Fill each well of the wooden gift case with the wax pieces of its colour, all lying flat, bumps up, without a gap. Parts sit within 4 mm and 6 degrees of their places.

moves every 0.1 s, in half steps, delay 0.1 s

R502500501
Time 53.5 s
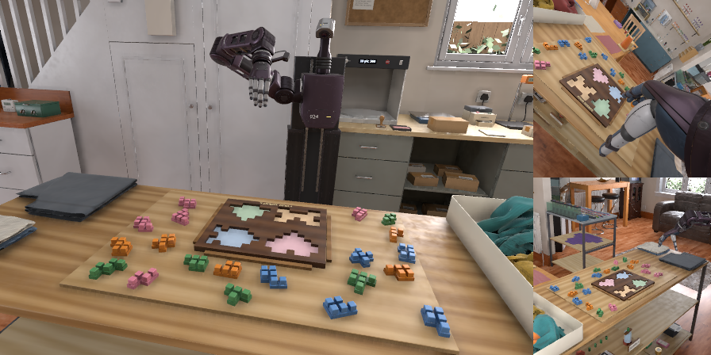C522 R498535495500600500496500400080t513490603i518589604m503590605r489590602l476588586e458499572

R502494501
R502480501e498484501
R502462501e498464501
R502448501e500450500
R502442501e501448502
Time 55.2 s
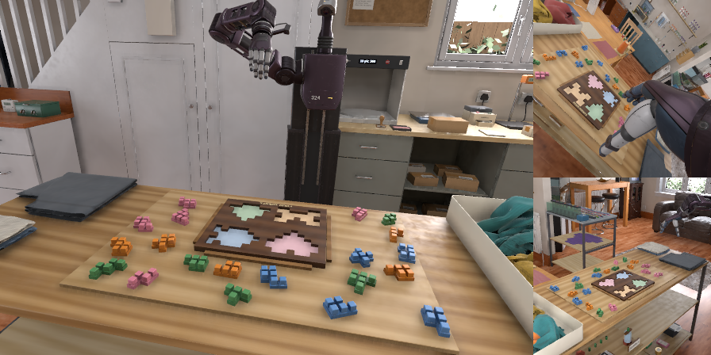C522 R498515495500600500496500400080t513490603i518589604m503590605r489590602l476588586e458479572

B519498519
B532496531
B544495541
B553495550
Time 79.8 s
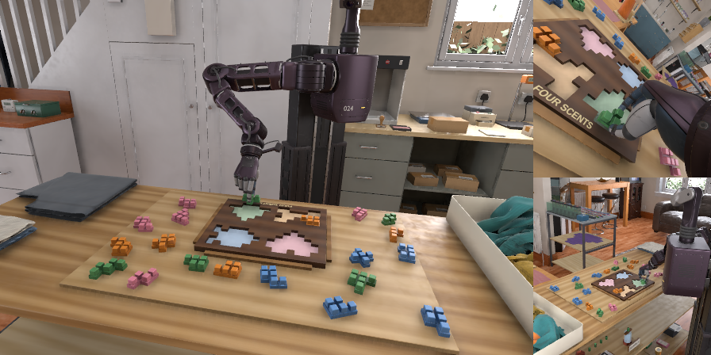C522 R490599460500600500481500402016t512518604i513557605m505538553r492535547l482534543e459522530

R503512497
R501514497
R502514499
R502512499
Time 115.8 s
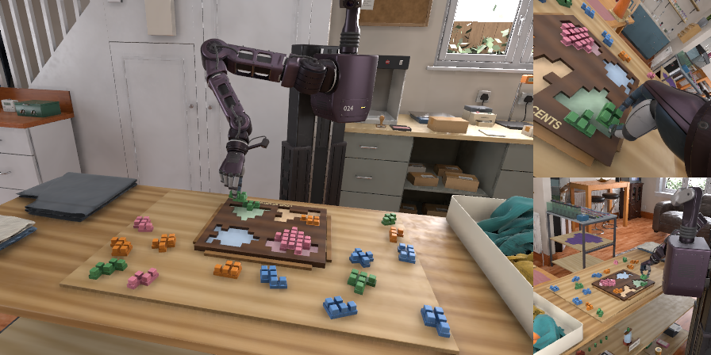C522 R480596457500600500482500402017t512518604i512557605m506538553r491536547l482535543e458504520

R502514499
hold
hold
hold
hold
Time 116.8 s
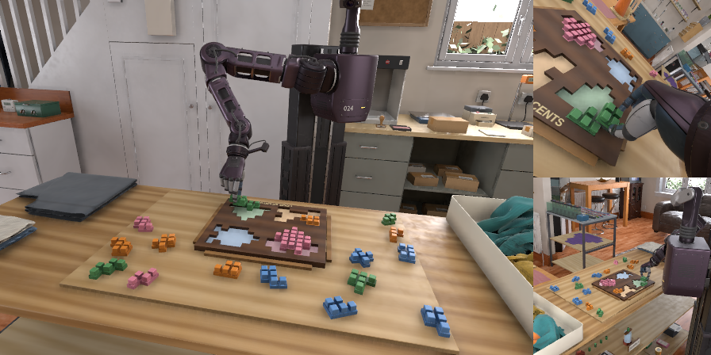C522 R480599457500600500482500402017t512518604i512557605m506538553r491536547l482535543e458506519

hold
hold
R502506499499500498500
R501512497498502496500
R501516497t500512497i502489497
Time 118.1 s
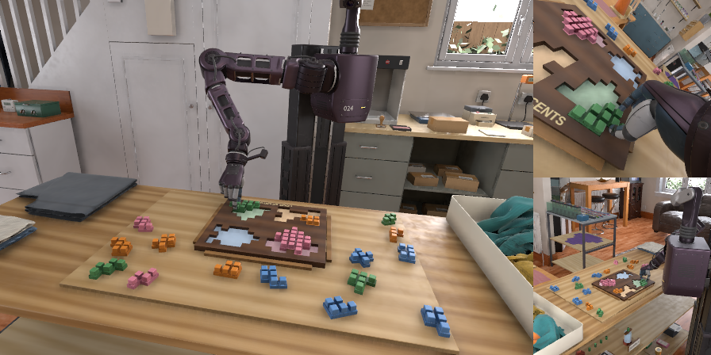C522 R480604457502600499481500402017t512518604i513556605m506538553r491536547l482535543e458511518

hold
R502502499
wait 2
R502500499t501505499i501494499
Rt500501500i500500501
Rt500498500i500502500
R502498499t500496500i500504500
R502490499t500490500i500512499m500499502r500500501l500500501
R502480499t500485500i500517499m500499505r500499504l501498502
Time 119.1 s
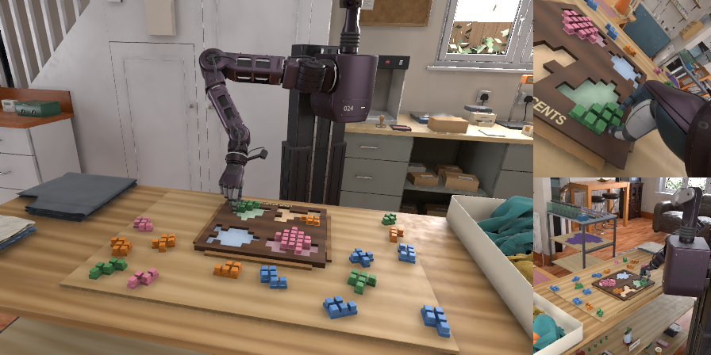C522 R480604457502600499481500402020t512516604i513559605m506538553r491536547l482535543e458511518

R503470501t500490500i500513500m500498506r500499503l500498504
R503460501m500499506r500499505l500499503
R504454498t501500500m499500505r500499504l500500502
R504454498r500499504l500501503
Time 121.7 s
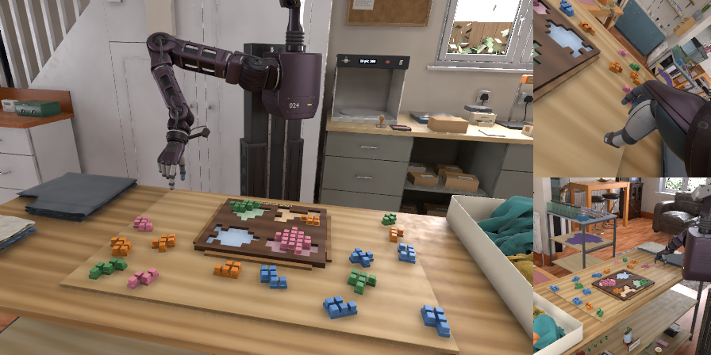C522 R436590464502600499482500402039t513504604i513575605m505537562r491534556l482533550e415500528

hold
hold
hold
hold
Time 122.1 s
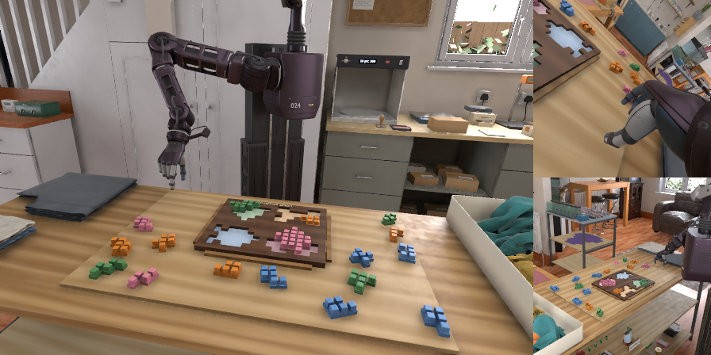C522 R436591464502600499482500402039t513504604i513575605m505537562r491534556l482533550e415500528

hold
hold
R496500480500512500500
R490502459500528500500
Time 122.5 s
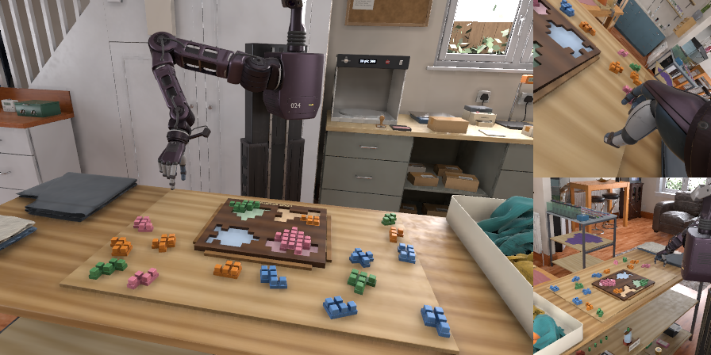C522 R436591464502600499482500402039t513504604i513575605m505537562r491534556l482533550e415500529

R482504429501546502500
R475504411501558502500
R472506397501568502500
R469508390501574502500
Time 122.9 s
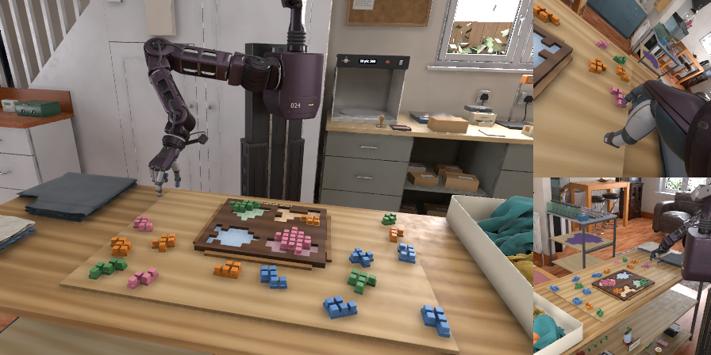C522 R431591450502600499452500412039t513504604i513575605m505537562r491534556l482533550e414504518

R469510385501578502500
R468512383501578502500
R466518384501578502500
R467522386501578502500
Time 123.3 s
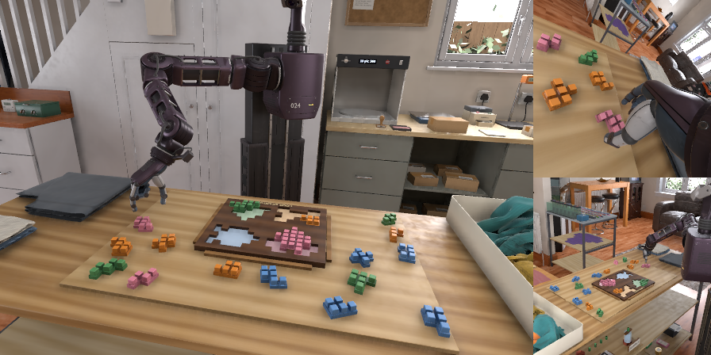C522 R425594428501600499415501447039t513504604i513575605m505537562r491534556l482533550e418515498

R472524399501570504500
R478522418501556504500
R482518440499542503500
R487512458499530503500
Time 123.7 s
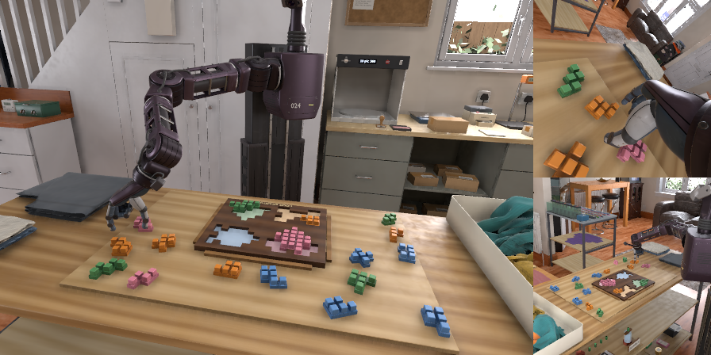C522 R420598410501600501401501487039t513504604i513575605m505537562r491534556l482533550e430525476

R494508479499516503500
R497506493
R498504501
hold
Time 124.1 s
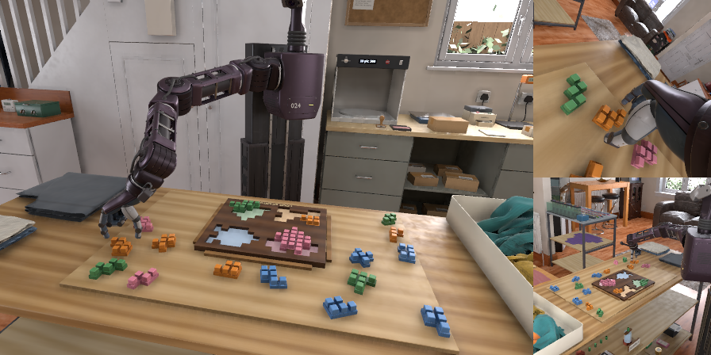C522 R418600405500600500400500498039t513504604i513575605m505537562r491534556l482533550e438530469

hold
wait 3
R501498504
hold
hold
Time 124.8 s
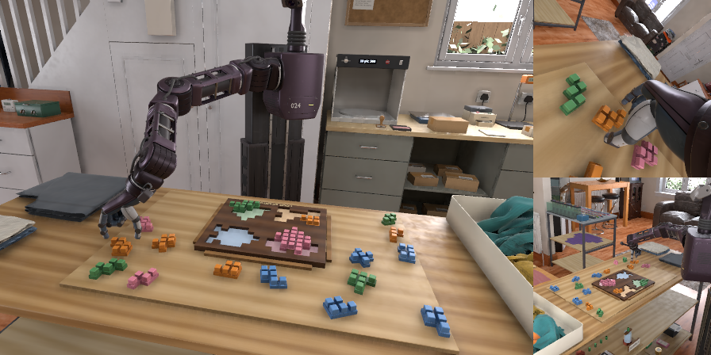C522 R418601406500600500400500497039t513504604i513575605m505537562r491534556l482533550e437530469

hold
R501508502t500507500i500495500
R501516502t500513500i500489500
R503522501i500489500
R503520501t500511500i500489500
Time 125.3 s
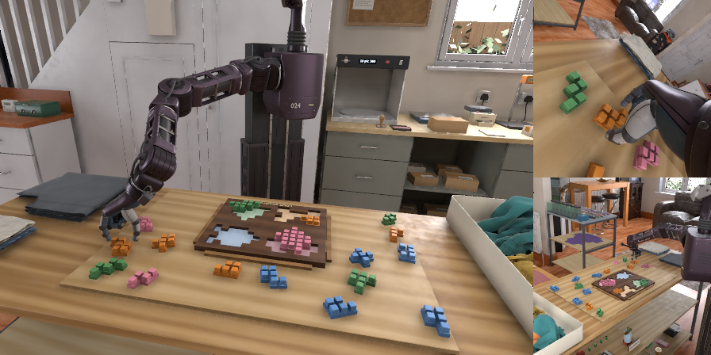C522 R418603406500600500400500497027t513512604i513568606m505537562r491534556l482533550e438530469

R503514501t500508500i500489500
R501510504t500506500i500494500
Rt500499500i500499500
Rt500502499i501494498r500500499l501500499
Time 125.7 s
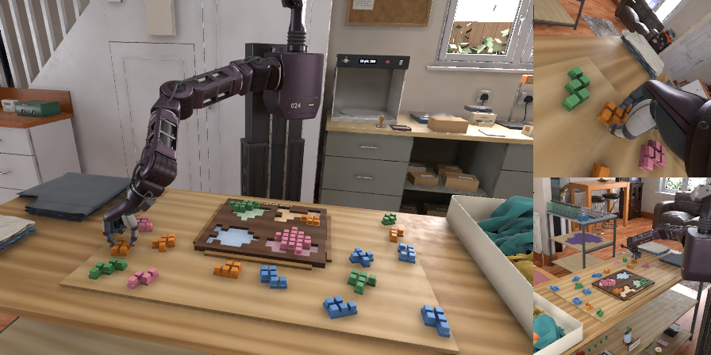C522 R418606406500600500400500497016t513519605i513560606m505537562r491534556l482533550e439532468

Rt500506498i501490497m500500498r500500498l501500498
R503498501t500511498i501487497m501500497r500500497
Ri501489498l501500498
Rt501512498m500500497r500500498l501500498
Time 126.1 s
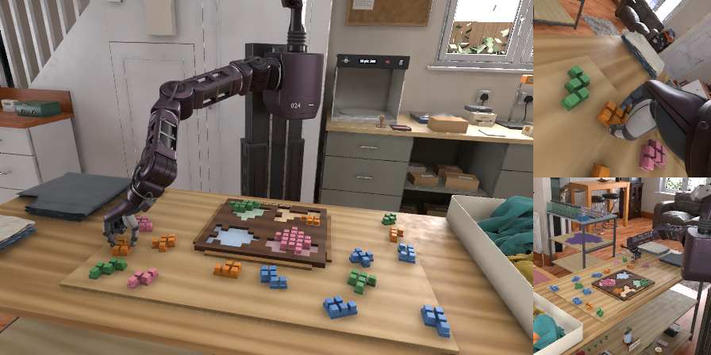C522 R418606406500600500400500497016t513519604i513558605m505537560r491534554l482533549e439532468

Rm500500497r500500498
R501490502r500500498l500500498
R501480502i501489497m500500497r500500498l500500498
R501464502
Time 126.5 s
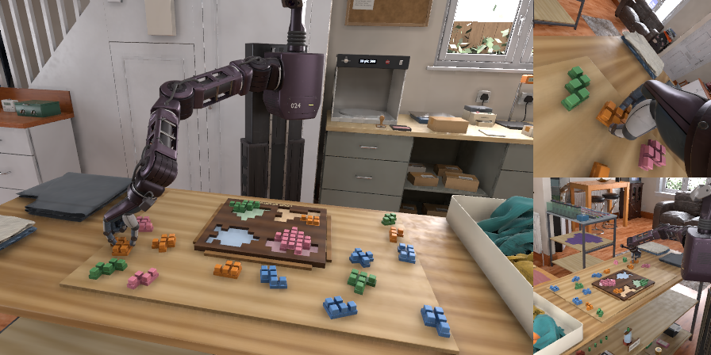C522 R418605406500600500400500497015t513519604i513558605m505537557r492533552l483533546e439532468

R503454503499498498500m500500498r500500498l500500498
R516462507499482498500m500500498r500500498
R530476511500462500500
R549486519500438500500
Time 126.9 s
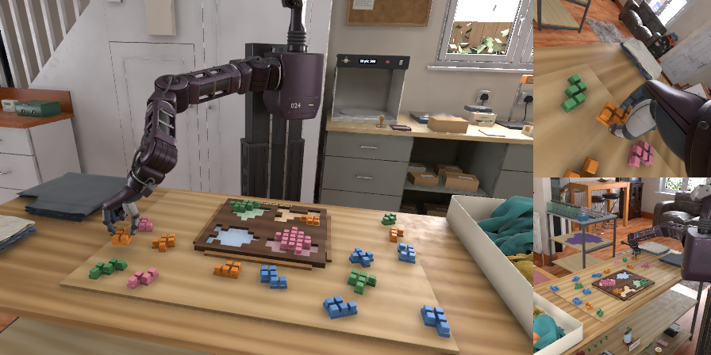C522 R420598406501600500400501490015t513519604i512558605m505537554r492533549l482533544e435528471

R562486525500418500500m500501499r500501499l500501499
R573484531500402500500
R580482532500394500500
R584482531499392498500
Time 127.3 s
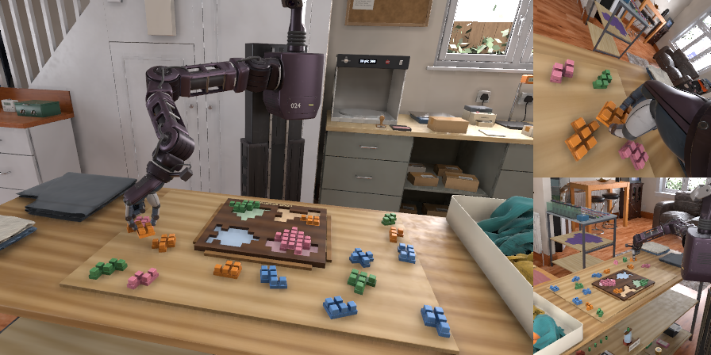C522 R431595411500600500421500439016t513519604i512558605m505538553r492534548l482534543e427523481

R584484531499390498500
R584484531499388498500r500501499l500501500
R584486531500388500500
R581486530499392498500e488490524
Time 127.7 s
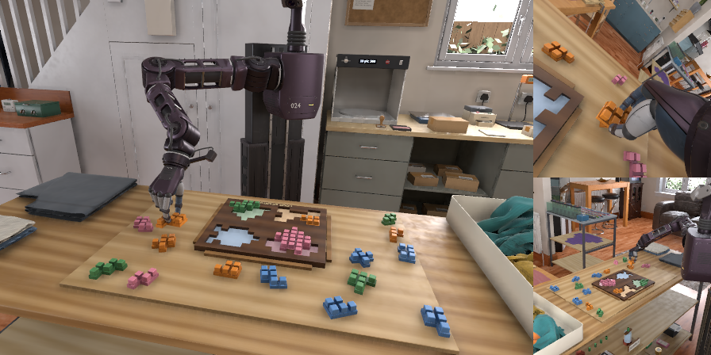C522 R447592417500600500481500402016t513519604i512558605m505538553r492535548l482534543e421518491

R578488529499396498500e494496511
R575490526499402498500e498500501
R570490524499406498500r499501499e504504490
R570494524499406498500
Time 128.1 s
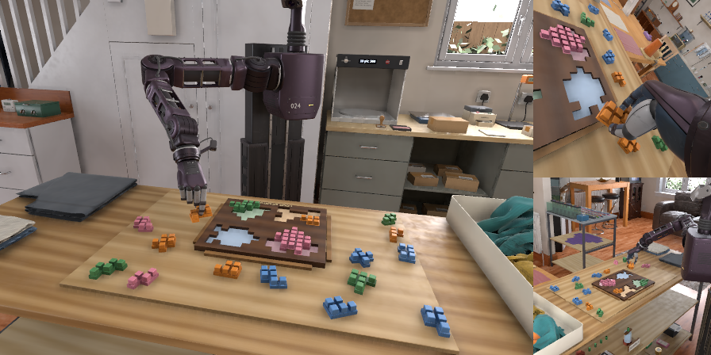C522 R462590423500600500547500412016t513519604i512558605m505538553r492535547l482535543e419516494

R576494523499400498500
R581496525500396500500
R585498528500392500500
R586500530499390498500
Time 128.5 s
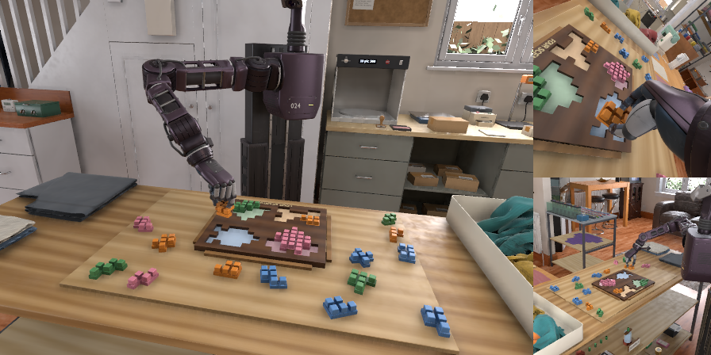C522 R476590427500600500591501459016t513519604i512558605m505538553r491536547l482535543e422519488

R585502530499388498500
R584504531499390498500e562528423
R584508531498388501500
R582510532498390501500
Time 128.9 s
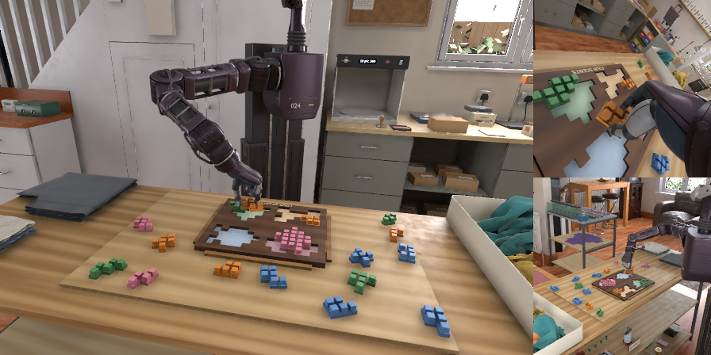C522 R492590433501600500595499531016t513519604i512558605m505538553r491536547l482535543e431525475

R584514533500390500500e597520420
R579516531500396500500e603498424
R569514526498410501500e599480434
R554514521498428501500e586478450
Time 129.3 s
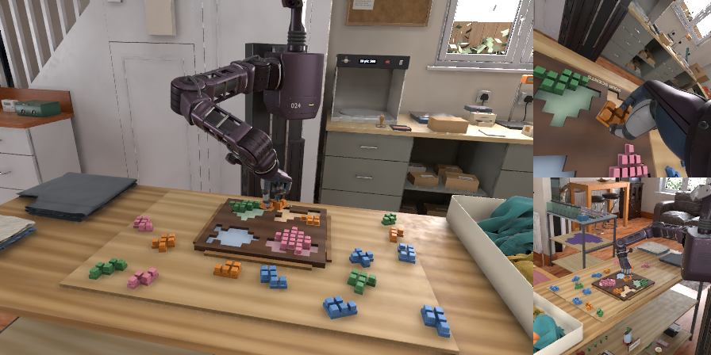C522 R507593439501600500551499586016t513519604i512558605m505538553r491536547l482535543e449528460

R539510517500446500500e566480467
R524512512500464500500e547486479
R512518508e533492485
R503520503e515498494
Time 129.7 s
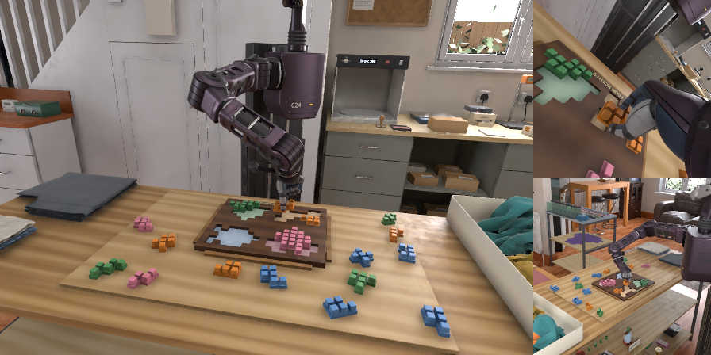C522 R514596441501600500519500598016t513519604i512558605m505538553r491536547l482535543e463524452

R501514502e507498497
R501506502e506496498
hold
hold
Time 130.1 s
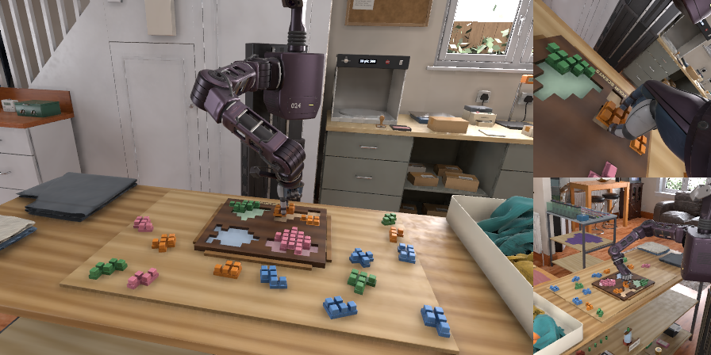C522 R514599441501600500519500598016t513519604i512558605m505538553r491536547l482535543e466524451

Rt500511497
hold
hold
R501504504
